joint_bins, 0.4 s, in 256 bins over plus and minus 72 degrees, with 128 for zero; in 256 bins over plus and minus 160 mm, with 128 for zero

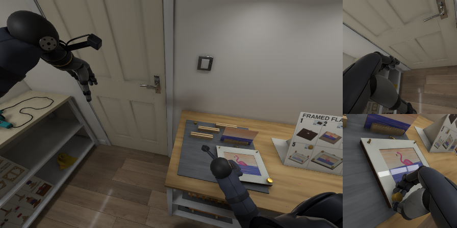R joints -18 12 -1 129 -26 -104 75, 322 -353 46, 0 -1 -100, 21 -98 1, 13, tips 14 32 123, 24 59 125, 5 60 126, -10 43 56, -22 42 51. L joints 92 32 -63 93 61 -97 51, 610 142 441, 0 0 -100, -100 0 0, 96, tips 15 12 123, 21 -106 124, 4 -106 125, -13 -107 122, -28 -104 102. Torso joints 768. Base. Camera 131 -25 686, 72 -21 -66, -28 -96 0

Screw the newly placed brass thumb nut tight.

131 124 122 127 122 125 129 0 129 128 127 128 128 128 128 128 128 128 128 128 128 128 128 128 128 128 128 128 128 128 255 128 128 128 128 128 128 128 128 128 128 128 128 128 128 128 128 128 128 128
